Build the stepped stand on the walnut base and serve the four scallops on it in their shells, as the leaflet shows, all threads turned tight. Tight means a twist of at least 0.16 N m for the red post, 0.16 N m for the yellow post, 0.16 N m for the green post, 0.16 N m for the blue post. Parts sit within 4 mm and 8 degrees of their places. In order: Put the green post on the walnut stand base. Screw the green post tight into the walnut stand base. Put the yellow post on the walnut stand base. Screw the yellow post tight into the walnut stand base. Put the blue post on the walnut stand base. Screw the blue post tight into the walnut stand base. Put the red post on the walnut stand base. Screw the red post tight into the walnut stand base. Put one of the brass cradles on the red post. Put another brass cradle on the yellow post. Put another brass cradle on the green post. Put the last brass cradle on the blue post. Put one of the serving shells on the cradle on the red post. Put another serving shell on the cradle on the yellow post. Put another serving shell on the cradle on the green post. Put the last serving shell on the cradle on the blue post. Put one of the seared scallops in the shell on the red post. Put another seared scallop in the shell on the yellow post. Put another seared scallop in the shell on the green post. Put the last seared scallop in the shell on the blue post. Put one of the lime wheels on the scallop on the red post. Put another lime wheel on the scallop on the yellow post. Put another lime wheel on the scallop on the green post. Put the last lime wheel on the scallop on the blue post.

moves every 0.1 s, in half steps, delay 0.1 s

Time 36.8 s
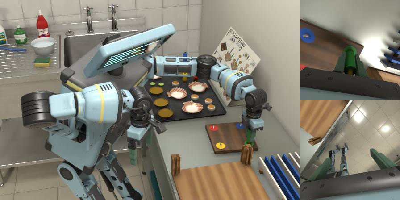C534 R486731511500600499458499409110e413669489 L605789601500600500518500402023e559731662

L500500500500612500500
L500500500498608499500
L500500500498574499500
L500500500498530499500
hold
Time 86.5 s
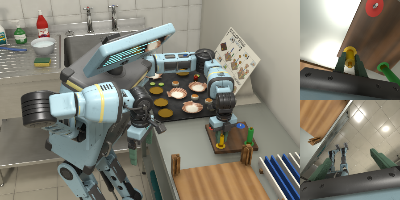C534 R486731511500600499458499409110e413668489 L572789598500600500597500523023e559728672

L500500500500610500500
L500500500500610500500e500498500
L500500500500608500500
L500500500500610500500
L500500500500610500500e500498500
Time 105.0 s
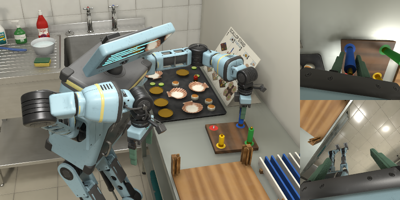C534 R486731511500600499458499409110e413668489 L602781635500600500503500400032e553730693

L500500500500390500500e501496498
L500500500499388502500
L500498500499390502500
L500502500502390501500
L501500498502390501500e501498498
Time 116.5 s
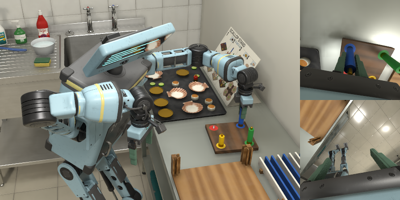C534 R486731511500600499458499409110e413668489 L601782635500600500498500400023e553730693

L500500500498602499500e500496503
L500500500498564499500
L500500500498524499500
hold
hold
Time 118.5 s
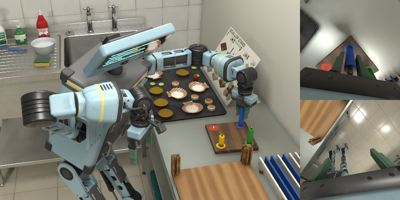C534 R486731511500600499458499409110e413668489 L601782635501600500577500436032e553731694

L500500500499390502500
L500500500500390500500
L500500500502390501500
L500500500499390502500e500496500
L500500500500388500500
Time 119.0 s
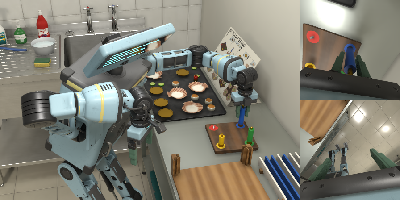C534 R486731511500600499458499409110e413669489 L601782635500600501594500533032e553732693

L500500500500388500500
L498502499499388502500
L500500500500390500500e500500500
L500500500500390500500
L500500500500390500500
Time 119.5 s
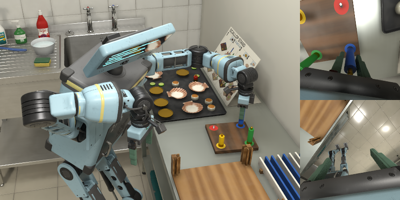C534 R486731511500600499458499409110e413668489 L601782635500600501519499598032e553732693

L500500500499390502500e500500500
L500500500500388500500
L500500500500390500500
L500500500500398500500
L500500500500434500500
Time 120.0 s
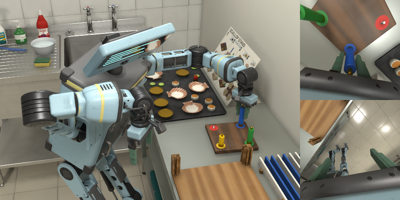C534 R486731511500600499458499409110e413668489 L601782634500600500432500574032e553732693

L500500500
L500500500500496500500
L500498500500500500480
hold
L500500500
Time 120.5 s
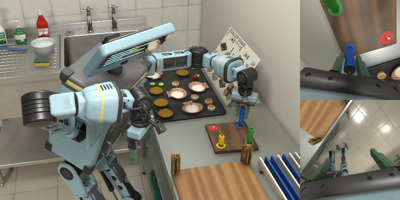C534 R486731511500600499458499409110e413668489 L601782635500600500409499541026e553733693

hold
L500500500500508500500
L500500500500546500500e499492502
L500500500500588500500
L500500500500606500500
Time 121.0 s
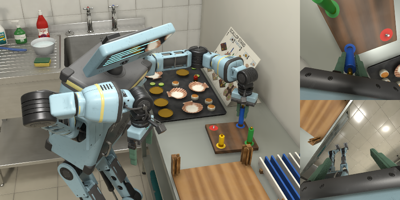C534 R486731511500600499458499409110e413668489 L601782635500600500416499555023e553732693

L500500500500610500500
L500500500500612500500e500494500
L501500498500612500500
L501500498500612500500
L501500498498610499500
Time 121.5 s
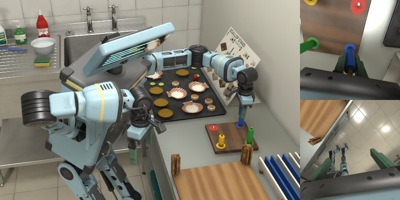C534 R486731511500600499458499409110e413668489 L601782635499600501503499600023e553732693

L501500498498610499500e500496503
L501500498500612500500
L501500498498610499500
L501500498498610499500e499496502
L501500498500612500500
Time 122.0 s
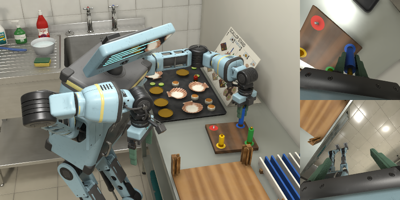C534 R486731511500600499458499409110e413668489 L601782635500600501587500548023e553732693

L501500498498612499500
L501500498498612499500
L500500497500610500500e499496502
L500500497498612499500
L498500499498610499500
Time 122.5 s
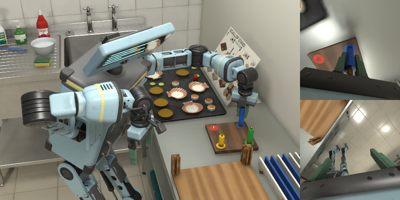C534 R486731511500600499458499409110e413668489 L601782635500600501591501458023e553731693

L498500499498610499500e500496503
L498500499498612499500
L498500499498612499500
L498500499498612499500
L498500499498612499500e499496502
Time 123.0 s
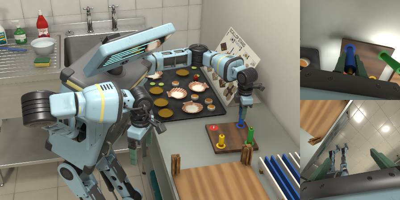C534 R486731511500600499458499409110e413668489 L602782635500600500499500400023e553731693

L498500499500602500500
L500500500500564500500
hold
hold
hold
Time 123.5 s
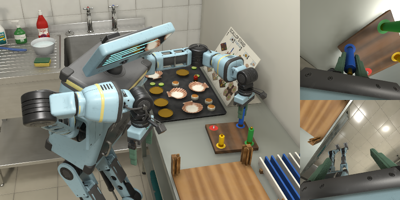C534 R486732511500600499458499409110e413668489 L601782634500600500434500425023e553730693

L500500500498500499510
L500500500498500499509
hold
hold
L500500500500478500500
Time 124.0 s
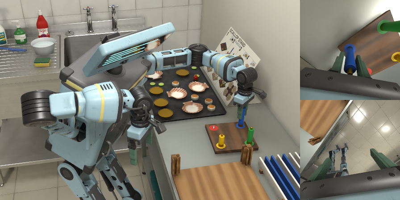C534 R486731511500600499458499409110e413668489 L601782634500600500434500425032e553730694

L500500500500436500500
L500500500500408500500
L500500500499400502500e501496498
L500500500499396502500
L500500500500396500500
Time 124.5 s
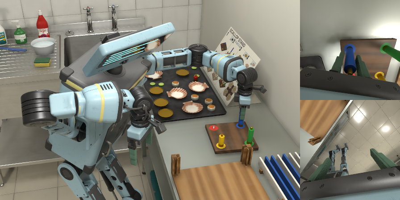C534 R486731511500600499458499409110e413668489 L601782634500600500487500401032e553731693

L500502500502398501500
L500500500500398500500e501498498
L500500500500400500500
L500498500500398500500
L500500500500398500500
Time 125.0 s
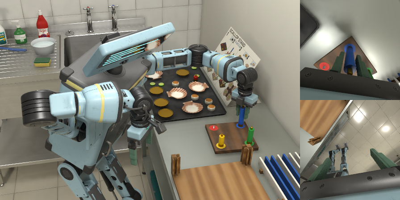C534 R486731511500600499458499409110e413668489 L601782635500600501580500440032e553731693

L500500500500398500500e500498500
L500500500499398502500
L500500500499398502500
L500500500500398500500
L500500500500398500500e500498500
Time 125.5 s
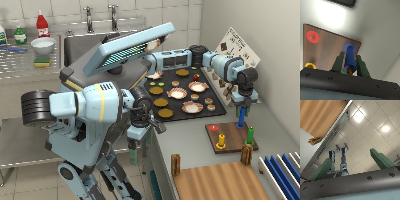C534 R486731511500600499458499409110e413668489 L601782634500600501595500532032e553732693

L500500500500398500500
L499500502500398500500
L498502499500398500500
L500500500500398500500e502498501
L500500500499398502500
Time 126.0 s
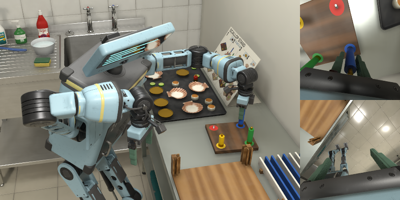C534 R486731511500600499458499409110e413668489 L601782634500600501529499596032e553732693

L500500500499396502500
L500498500500398500500
L500500500500398500500e500496500
L500500500500420500500
L500500500500464500500
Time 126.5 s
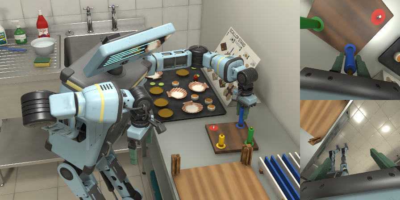C534 R486731511500600499458499409110e413668489 L601782634500600500439500579032e553732693

L500502500500492500500
hold
L500500500500500500481
hold
hold
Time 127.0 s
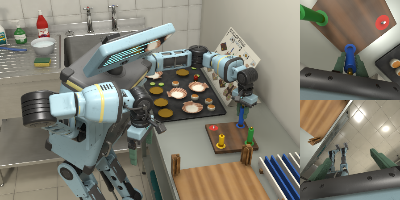C534 R486731511500600499458499409110e413668489 L601782635500600500432499574024e553732693

hold
L500500500500526500500
L500500500500570500500
L500500500500598500500
L500500500500608500500e500496500
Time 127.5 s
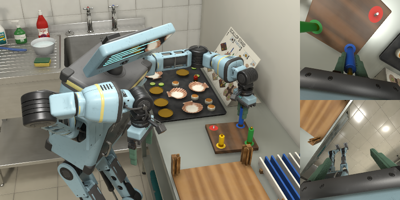C534 R486731511500600499458499409110e413668489 L601782635499600500461499592023e553732693

L500500500500610500500
L500500500500612500500
L500500500500612500500
L500500500500610500500e500494500
L500500500500610500500
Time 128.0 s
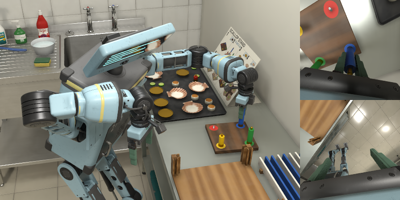C534 R486731511500600499458499409110e413668489 L601782635499600501559500581023e553732693

L500500500500610500500
L500500500500610500500
L500500500498610499500e500494503
L500500500498610499500
L500500500500610500500
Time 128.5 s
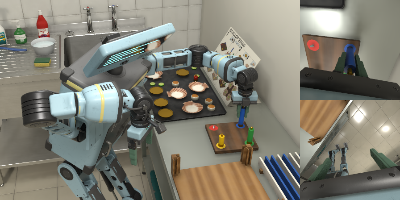C534 R486732511500600499458499409110e413668489 L601782635500600501600500490023e553731693

L500500500498610499500
L500500500498610499500e499494502
L500500500500610500500
L500500500500610500500
L500500500498602499500
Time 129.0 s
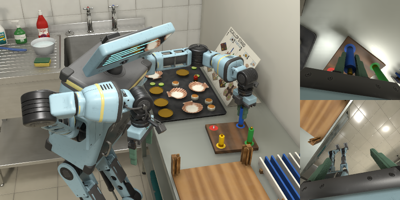C534 R486731511500600499458499409110e413668489 L601782635500600501552501414023e553731693

L500500500498588499500
L500500500500572500500e499494502
L500500500500564500500
L500500500498554499500
L500500500498544499500
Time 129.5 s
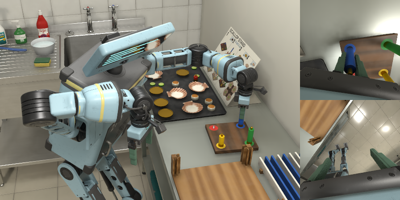C534 R486731511500600499458499409110e413668489 L601782635500600500476500403023e553730693

L500500500500536500500
L500500500500530500500
L500500500500522500500
L500500500500512500500
L500500500500508500500
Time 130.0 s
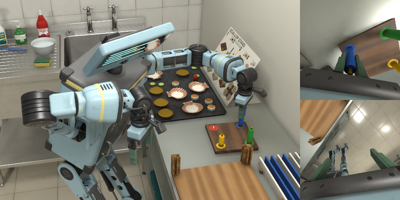C534 R486731511500600499458499409110e413668489 L601782635500600500448500415023e553731693

L500500500500506500500
L500500500500500500500
L500500500500498500500
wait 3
L500500500500498500510
L500500500500498500509
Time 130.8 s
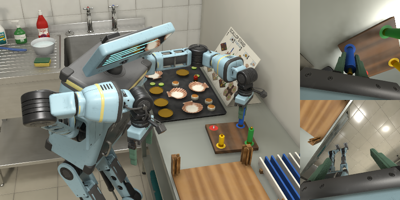C534 R486731511500600499458499409110e413668489 L601782635500600500445500416023e553731693

hold
hold
L500500500500494500500
L500500500500458500500
L500500500500418500500
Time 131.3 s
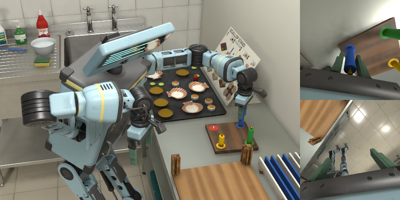C534 R486731511500600499458499409110e413668489 L602782635500600500447500415032e553731693

L500500500500396500500
L500500500499396502500e500498500
L500500500499432502500
L500500500500474500500
hold
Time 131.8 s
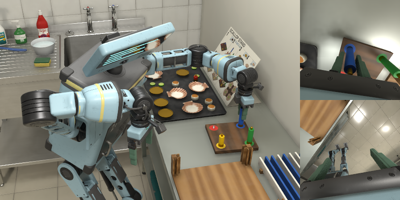C534 R486731511500600499458499409110e413668489 L602782635500600500523500403032e553731693

L500500500500500500481
hold
hold
hold
L500500500500502500500
L500500500500508500500
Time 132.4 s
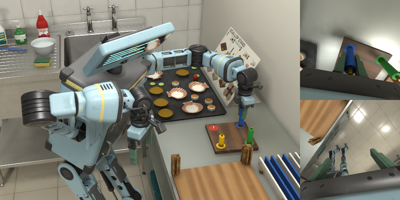C534 R486731511500600499458499409110e413668489 L601782635500600500525500403023e553731693

L500500500498516499500
L500500500498516499500
L500500500498512499500
L500500500498510499500
L500500500500508500500
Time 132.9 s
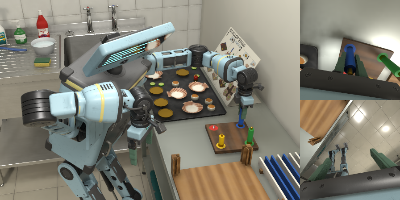C534 R486731511500600499458499409110e413668489 L601782635500600500516500401024e553731693

L500500500500508500500
L500500500498508499500
L500500500498512499500
L500500500500518500500
L500500500500518500500
